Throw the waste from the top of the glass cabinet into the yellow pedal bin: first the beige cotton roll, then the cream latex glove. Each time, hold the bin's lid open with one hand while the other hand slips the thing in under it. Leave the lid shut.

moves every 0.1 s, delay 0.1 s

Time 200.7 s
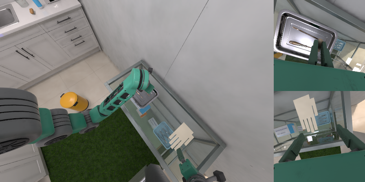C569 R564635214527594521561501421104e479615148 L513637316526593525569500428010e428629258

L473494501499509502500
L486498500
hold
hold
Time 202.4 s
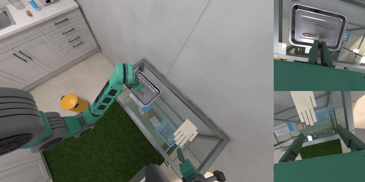C569 R564635214527594521561500421104e476616148 L504635316527594521561500421010e424629256

B471519481
B468521478
B466522477
B463524475
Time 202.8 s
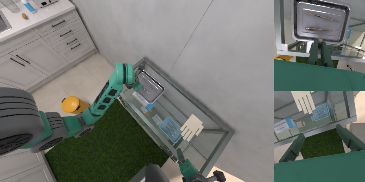C569 R564635214527594521561500421104e476616148 L504635316527594521561501421010e423629256

B461525474
B458527472
B456529470
B454531469
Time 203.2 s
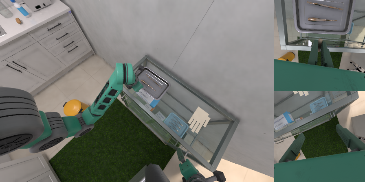C569 R564635214527594521561500421104e478616148 L504635316527594521561500421010e425629256

B451533467
B450533466
L500500500500501499500 B448534465
B447536464
